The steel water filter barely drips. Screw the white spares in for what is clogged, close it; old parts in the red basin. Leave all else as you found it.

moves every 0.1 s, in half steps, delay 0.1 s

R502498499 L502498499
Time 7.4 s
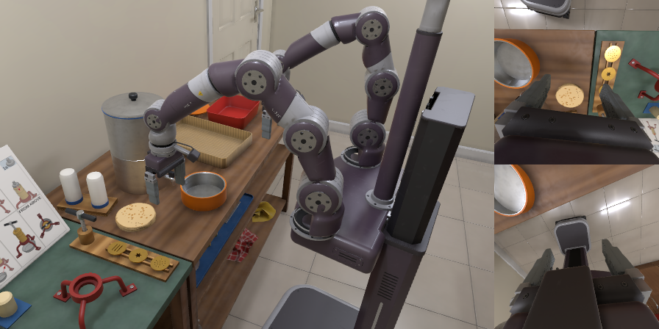C533 R529648532500600500553500585094e588557518 L453661460501600500447500415094e511568445

R502496499 L502496499
R503492501e500492500 L502490499e500492500
R503484501e500484500 L503482501e500484500
R504476498e500474500 L503474501e500476500
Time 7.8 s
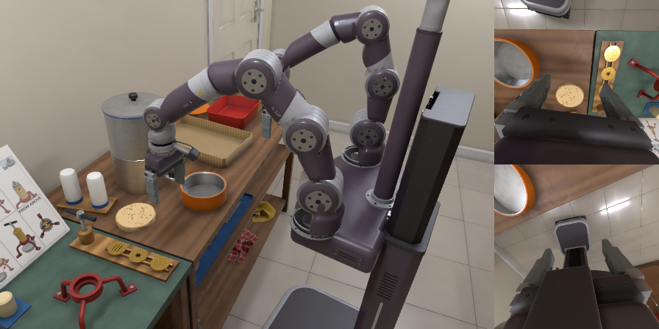C533 R528647532500600500553500585094e588556518 L453659460501600500447500415094e511567445

R504468498e500468500 L503468501e500468500
R502460499e500462500 L502460499e500460500
R503454501e500458500 L502454499e500458500
R503448501e504456498 L504448498e504456498
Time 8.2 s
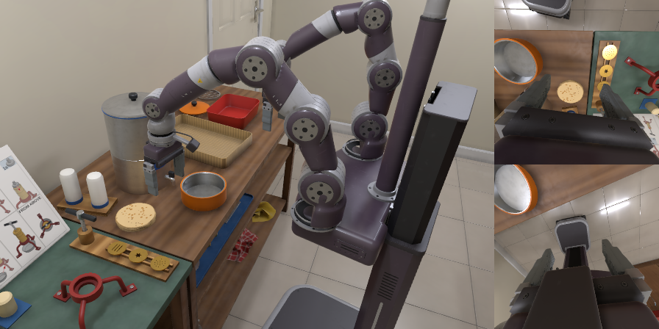C533 R529640532500600500553500585094e588550518 L453652460501600500447500415094e511561445

R503448501e502454499 L502446499e504456498
R502450499e500454500 L503450501e502454499
R502454499e500454500 L503452501e500454500
R502454499e500456500 L502454499e500454500
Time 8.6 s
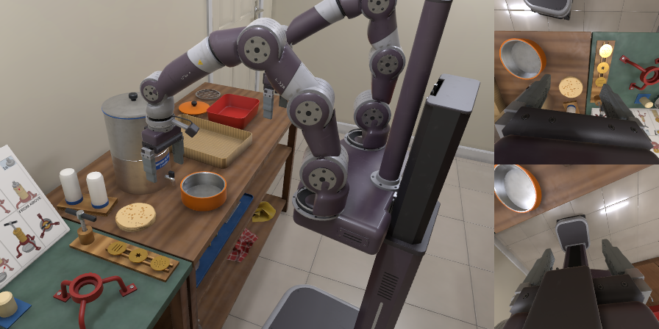C533 R529628532500600500553500585094e589538518 L453641460501600500447500415094e511549445

R503452501e500454500 L502452499e500454500
R502452499e500454500 L503452501e500454500
R502454499e500454500 L503452501e500454500
R502454499e500454500 L504452498e500454500
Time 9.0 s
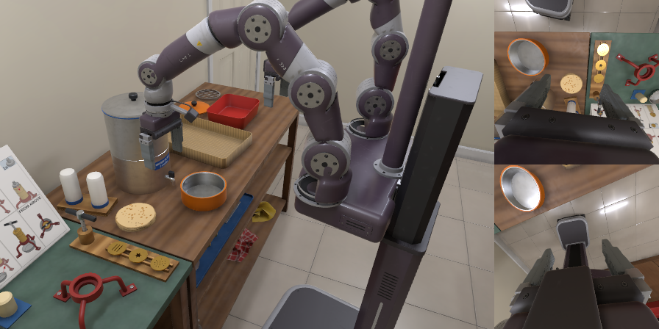C533 R528618532500600500553500585094e589528518 L453631460501600500447500415094e511539445

R503452501e500454500 L504452498e500454500
R504454500e502456499 L502454499e500454500
R504456500e500456500 L503454501e500456500
R502456499e500458500 L503456501e500458500
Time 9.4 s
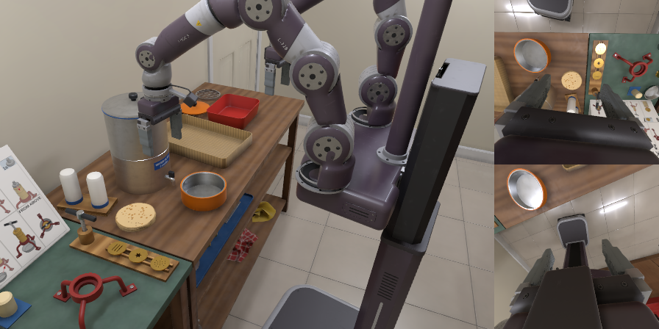C533 R529610532500600500553500585094e589521518 L453622460501600500447500415094e511532445

R502458499e500460500 L502458499e500458500
R502456499e500458500 L502456499e500458500
R503456501e500458500 L502456499e500456500
R504456500e500456500 L504454500e500456500
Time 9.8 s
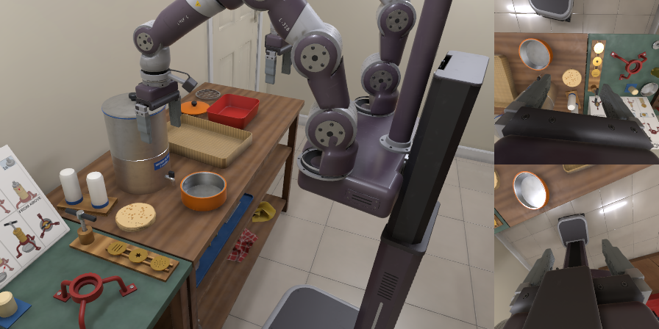C533 R528600532500600500553500585094e589510518 L453612460501600500447500415094e511521445

R504454498e502456499 L504454500e502456499
R504452498e500454500 L503452501e502456499
R503454501e500456500 L502454499e500456500
R503456501e500458500 L502454499e500456500
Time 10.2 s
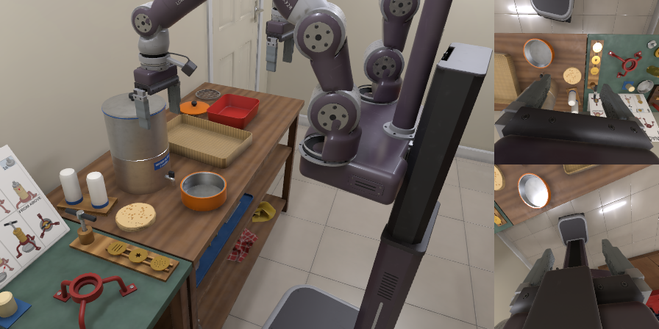C533 R529591532500600500553500585094e589502518 L453604460501600500447500415094e511514445

R502458499e500460500 L504456498e500456500
R502458499e500460500 L504458500e500458500
R504456500e500458500 L503458501e500458500
R504456500e500458500 L503456501e500458500
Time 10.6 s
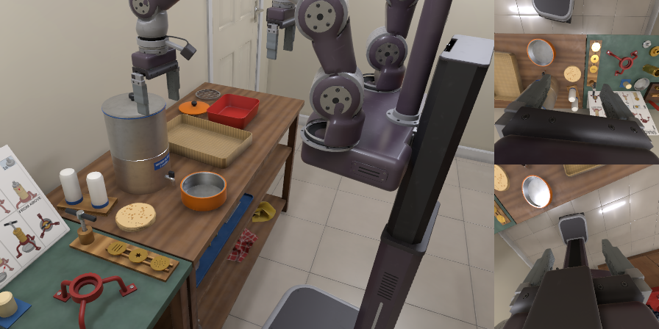C533 R528581532500600500553500585094e589491518 L453594460501600500447500415094e511502445

R502456499e500458500 L502456499e500458500
R502456499e500458500 L504454498e500458500
R504458500e500460500 L504456498e500458500
R504460500e500462500 L503460501e500460500
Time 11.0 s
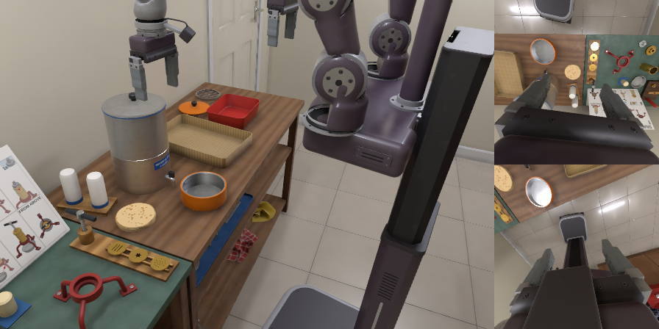C533 R528572532500600500553500585094e589482518 L453585460501600500447500415094e511493445

R502464499e498464501 L503466501e498462501
R502472499e496464500 L503470501e496464502
R504480500e496474502 L502478499e498474501
R504488500e500486500 L504488498e498486501
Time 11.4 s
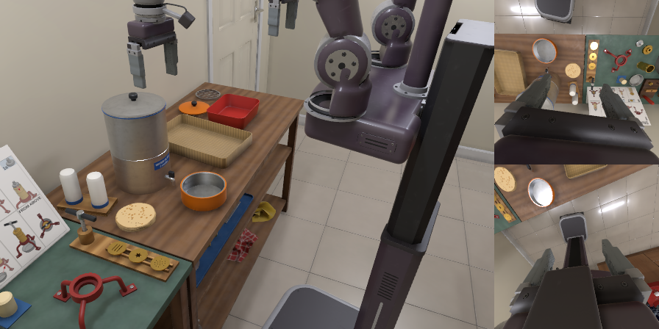C533 R528567532500600500553500585094e588476518 L453579460501600500447500415094e511487445

Le500496500
hold
hold
hold
B502502500
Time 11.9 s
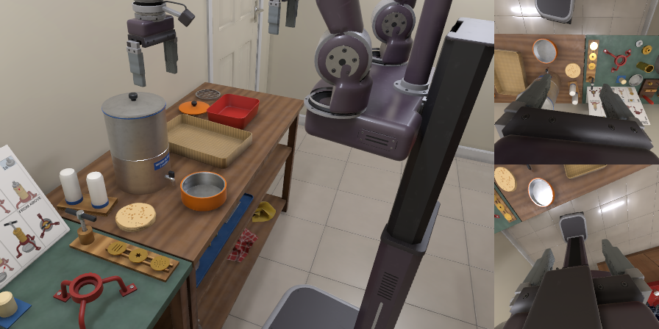C533 R528566532500600500553500585094e588475518 L453579460501600500447500415094e511486445

B507510500
B516522500
B524534500
B531543500
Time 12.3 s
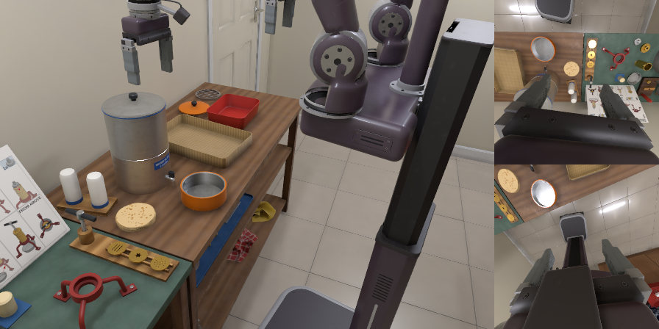C533 R524566530499600500553501585094e583475516 L448577458500600499447499415094e506486443

B534547500
B535548500
B532545500
B527538500
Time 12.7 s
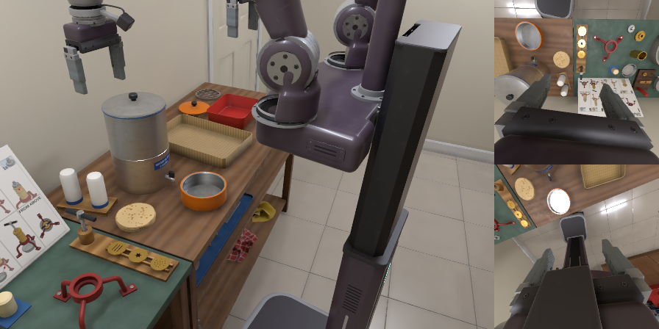C533 R495566518500600500553500585094e556475505 L419579446502600500447501415094e478486432

B520528500
B512516500
hold
hold
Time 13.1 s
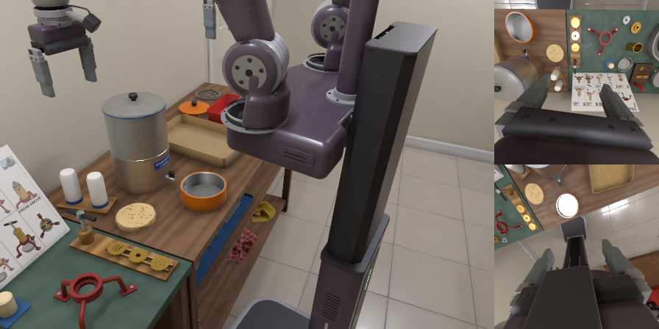C533 R486566514500600500553500585094e548475501 L411579442501600500447500415094e470485428

hold
hold
hold
R494500496
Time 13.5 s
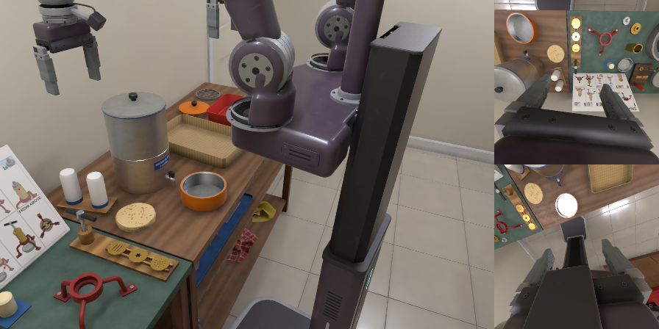C533 R488566515500600500553500585094e547475501 L413578443501600499447500415094e470486428

hold
hold
hold
hold
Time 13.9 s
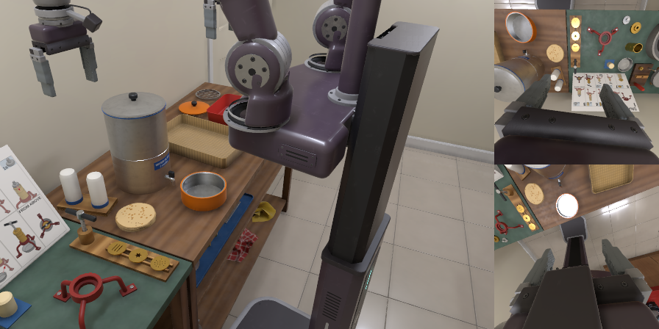C533 R487566515500600500553500585094e547475501 L412579443501600500447500415094e470486428

E501500
E516501
E544504
E579507
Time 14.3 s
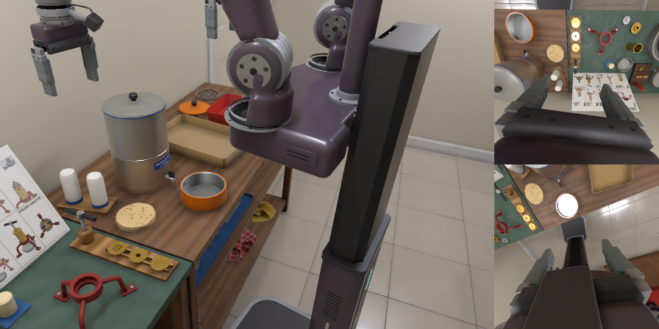C533 R487566515500600500553500585094e547475501 L412579443501600500447500415094e469486428

E606509
E618510
E610509
E584507
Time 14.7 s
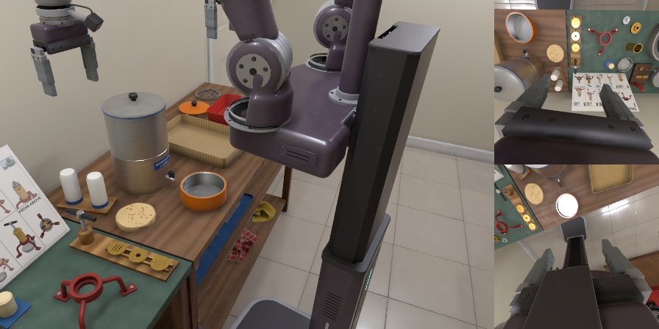C533 R487566515500600500553500585094e547475501 L412578443501600500447500415094e469486428

hold
hold
hold
hold
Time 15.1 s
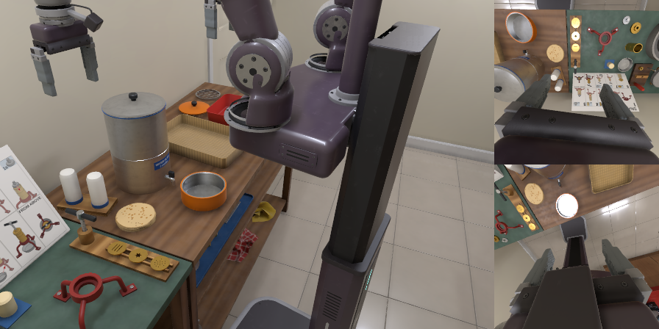C533 R487566515500600500553500585094e547475501 L412579443501600500447500415094e469486428

hold
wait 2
R480510506502498502497 L502498498500530500462
R456524513501494504491 L502498500500564500500
R432538519501492506500 L502498500500590500500
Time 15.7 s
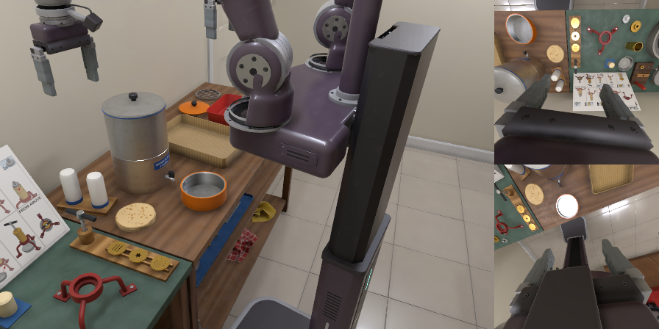C533 R484567516499600500552500585085e542476502 L412578443501600500435500424079e469486428

R417546524502490509494 L502500500500604500500
R410550527504490509500 L502500500500610500500
R408550526504490511494 L502498500500612500500
R408550526504488511500 L504496499500610500500
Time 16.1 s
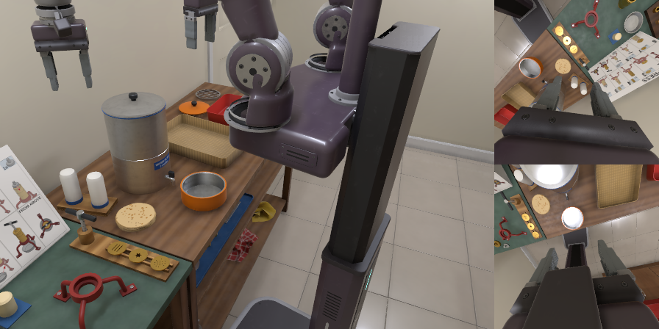C533 R466578521495600502546501589073e525483507 L411579443501600500401501490056e469486428

R408550526504488511494 L504496499500610500500
R407550528504488511500 L504498499500610500500
R407552528504488511494 L504498501500610500500
R405552528506488512500 L504498501500612500500
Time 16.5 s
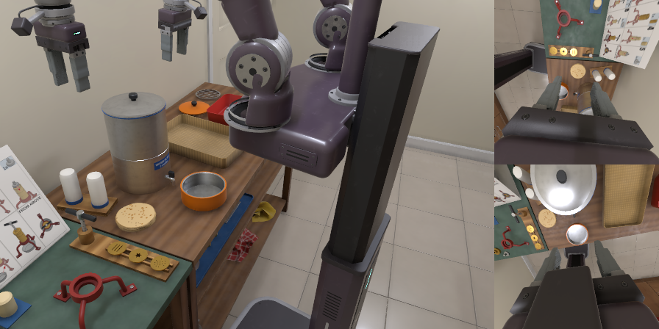C533 R447589526488599503538502593061e508494511 L412579443501600499424501565056e470486428

R405550528506488512494 L502498500500608500500
R406548526506488512500 L502498498500582500500
R408550526506490512495 L504498499502554500500
R415554524506490512500 L504498499502528500500
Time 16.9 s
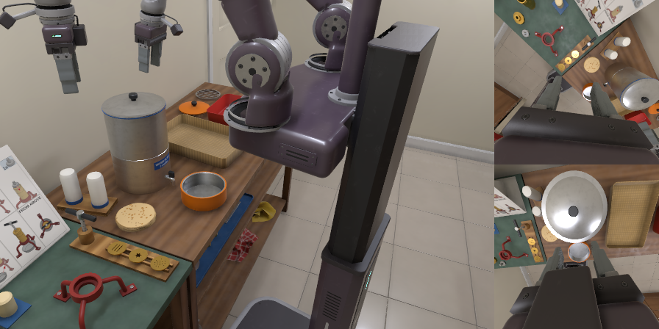C533 R426600532482598505530501595050e494511514 L411579443501600499482501598056e470486428

R425558522504490509500
R451552516503492507500
R480542508
R496524501501500504500
